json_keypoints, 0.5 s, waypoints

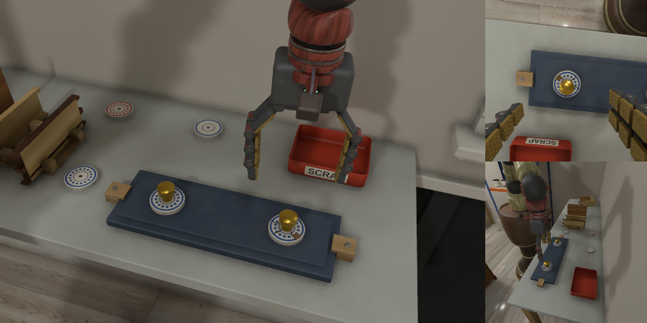R 658 -180 159, 0 0 -100, -67 75 0, 110. Camera 296 -459 585, 50 54 -68, 76 -65 3
{"arm": {"points": [658.1, -179.1, 279.3, 700.9, -228.0, 159.4, 614.6, -131.1, 159.2]}}

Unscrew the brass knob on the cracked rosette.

{"arm": {"points": [655.7, -179.2, 218.9, 667.9, -211.8, 98.9, 644.5, -146.3, 98.9]}}
